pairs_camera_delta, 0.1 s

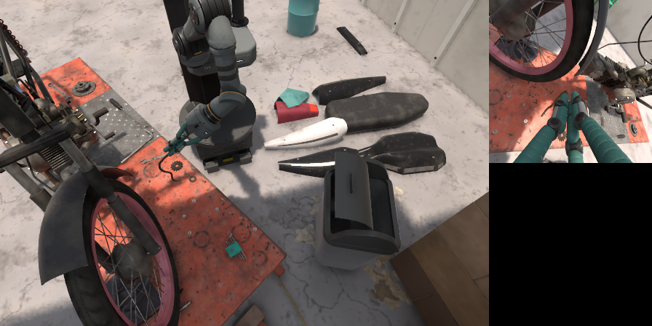R -258 -43 935, -75 53 39, -61 -34 -71, 7. Base. Camera 1143, -4 -57 -82

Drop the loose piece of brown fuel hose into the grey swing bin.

position x=+53 y=-7 z=-43 rotation rx=-0.8 ry=-7.2 rz=-9.0 grip=+1 | base forward=+0 left=+0 turn_left=+0.0
